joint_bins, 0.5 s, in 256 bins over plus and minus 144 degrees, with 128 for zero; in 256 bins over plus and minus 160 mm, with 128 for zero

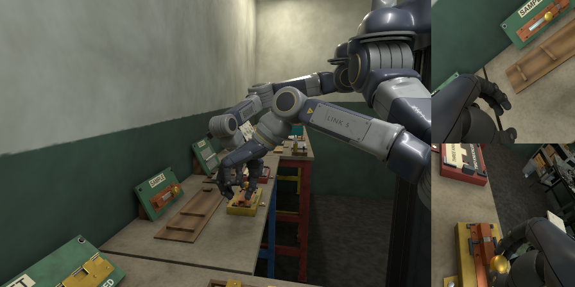R joints -5 78 -103 62 95 -109 -163, 402 -25 891, 0 -1 -100, -61 -79 1, 21, tips 15 27 125, 23 63 126, 6 63 126, -10 41 66, -22 39 60. L joints 100 53 -99 131 39 -74 29, 374 279 960, 0 -1 -100, -100 0 0, 25, tips 15 -26 125, 24 -67 125, 7 -66 125, -10 -41 66, -21 -39 60. Torso joints 624. Base. Camera 258 921 1192, 26 -95 -17, -97 -26 -1

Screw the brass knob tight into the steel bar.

129 128 129 127 129 128 130 10 129 141 125 127 126 127 128 124 126 128 128 126 129 129 126 128 128 128 128 128 128 128 66 128 128 128 128 128 128 128 128 128 128 128 128 128 128 128 128 128 128 128
